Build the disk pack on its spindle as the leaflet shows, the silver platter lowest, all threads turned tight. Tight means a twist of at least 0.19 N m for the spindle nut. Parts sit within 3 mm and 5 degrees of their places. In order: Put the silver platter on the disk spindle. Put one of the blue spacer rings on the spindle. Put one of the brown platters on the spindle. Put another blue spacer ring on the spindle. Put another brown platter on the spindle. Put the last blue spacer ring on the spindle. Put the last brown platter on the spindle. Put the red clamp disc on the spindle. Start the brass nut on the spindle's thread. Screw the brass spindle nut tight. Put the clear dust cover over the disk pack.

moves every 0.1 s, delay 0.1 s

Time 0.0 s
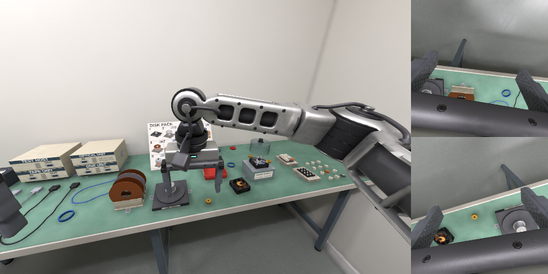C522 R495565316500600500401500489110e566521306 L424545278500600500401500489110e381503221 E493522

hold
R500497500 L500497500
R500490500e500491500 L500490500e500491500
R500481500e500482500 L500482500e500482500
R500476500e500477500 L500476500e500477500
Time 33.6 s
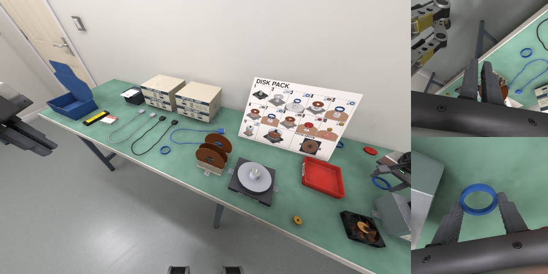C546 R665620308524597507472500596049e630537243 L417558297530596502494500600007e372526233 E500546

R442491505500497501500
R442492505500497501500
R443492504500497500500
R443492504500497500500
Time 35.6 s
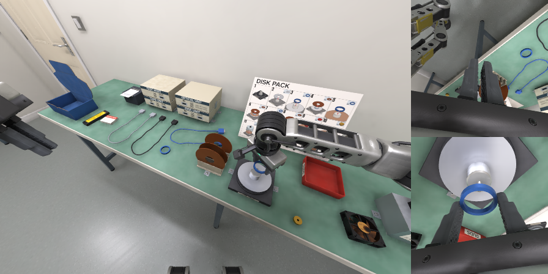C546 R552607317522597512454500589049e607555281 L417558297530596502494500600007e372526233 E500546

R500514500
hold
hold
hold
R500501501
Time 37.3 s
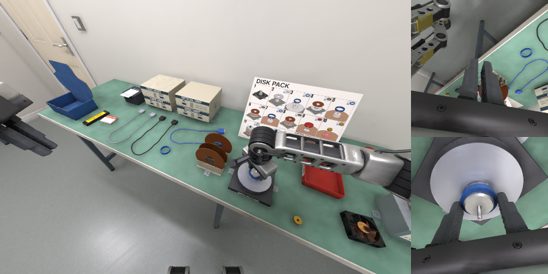C546 R552618317522597512453500589049e605559280 L417558297530596502494500600007e372526233 E500546

R500505500
R500505500
R500506500
R500505500
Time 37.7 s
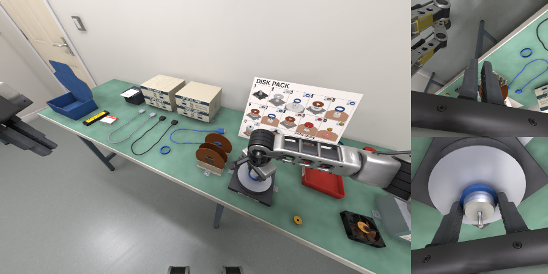C546 R552621317522597512454500589049e604560280 L417558297530596502494500600007e372526233 E500546

hold
hold
R500500500500500500515 L509506509500501500500
R500498500 L518513519500502500500
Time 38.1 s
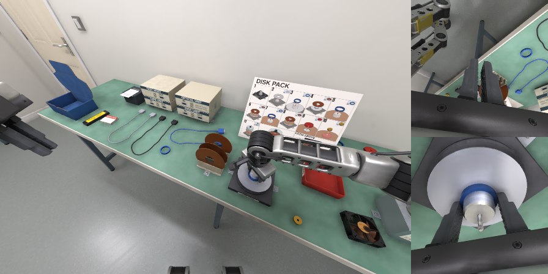C546 R552622317522597512453500588049e604560280 L417558297530596502494500600007e372526233 E500546

R500486501 L526519527500503500500
R501472501 L530522530500504500512
R503462500 L532522531500504500500
R508460500500499500500 L532522532500504500500
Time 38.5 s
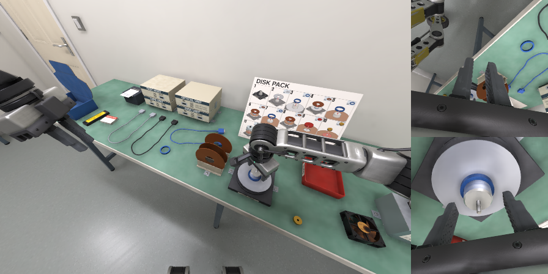C546 R552614317522597512453500588064e605558280 L428566308530596500499500600019e373530247 E500546

R522464501500496500500 L532522532501504500500
R536470501500494500500 L532523532501504500500
R545475501500493500500 L532523531500504500500
R547477502500492499500 L531522532500504500500
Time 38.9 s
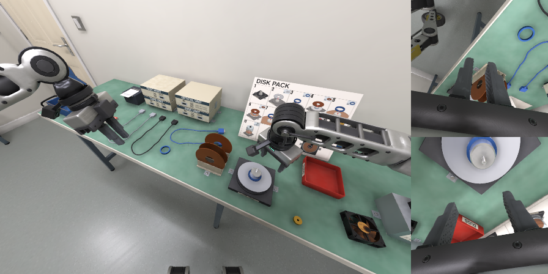C546 R563599317521597514448499585064e613550276 L442576322530596498505500600019e381537266 E500546

R548478501500492499500 L531522532501504500500e526509534
R548478500500492499500 L531522531501504500500
R548477496501492499500 L531522531501504500500
R547477493501491499500 L529521529500504500500
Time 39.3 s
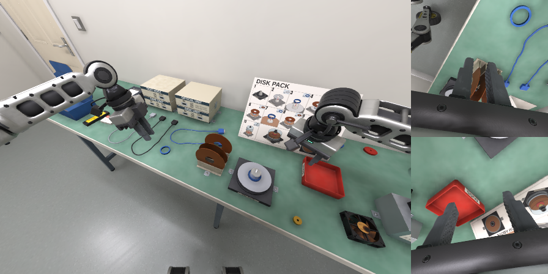C546 R583590317521596516438500579064e624540262 L456585335529595496511500599019e392543281 E500546

R545476488500491500500 L523516523
R543476483500491500500 L515511517501502500500
R540475477501491499500 L507505509
R537476472501491499500
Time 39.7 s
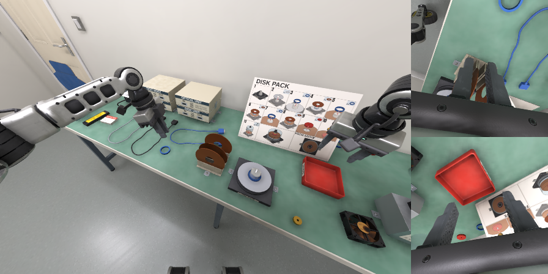C546 R602580311518596520428499570064e631531243 L464592344529596495515500599019e403546290 E500546

R534477468500492499500 L500500500
R532477465500492499500e494484447
R530478463500492499500e490488445
R528478462500492500500e486491447
